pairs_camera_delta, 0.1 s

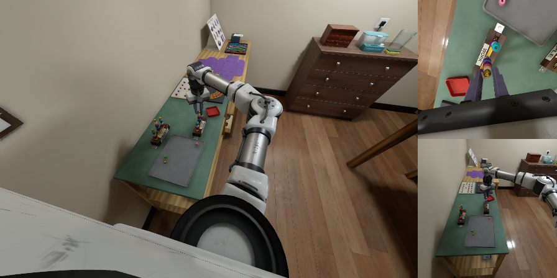R -57 -159 783, -1 62 79, -92 31 -25, 21. Base. Camera 656, 0 -62 -79

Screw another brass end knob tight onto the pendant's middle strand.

position x=+0 y=+0 z=+0 rotation rx=+0.0 ry=-0.4 rz=-0.6 grip=-10 | base forward=+0 left=+0 turn_left=+0.0
